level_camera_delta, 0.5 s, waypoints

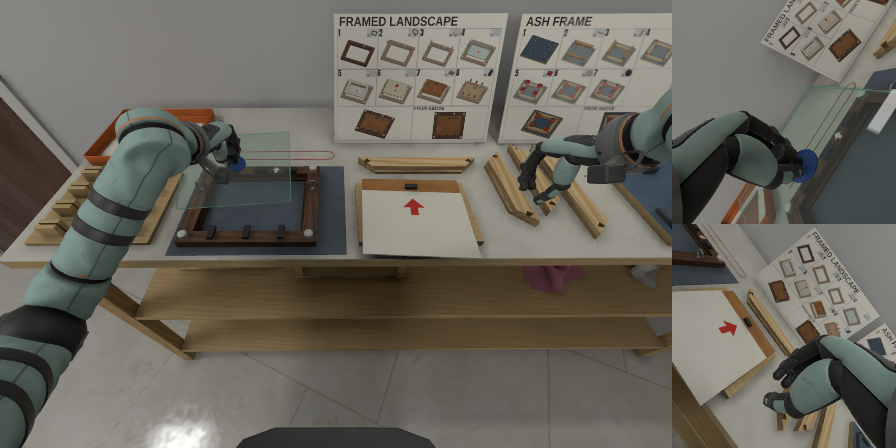R 302 308 317, 0 100 -1, -19 1 98, 16, tips 13 25 104, 18 53 105, 3 54 105. L -209 360 465, -3 94 35, -23 33 -92, 6, tips 14 -30 105, 18 -50 105, 3 -46 104. Base. Head 0 41. Camera 1330, 0 77 63, 100 0 0

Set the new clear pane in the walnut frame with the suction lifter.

R500500500500500500501t500500500i500500500m500500500 L526531502497500499494t503489497i498510496m500501499 B500500500
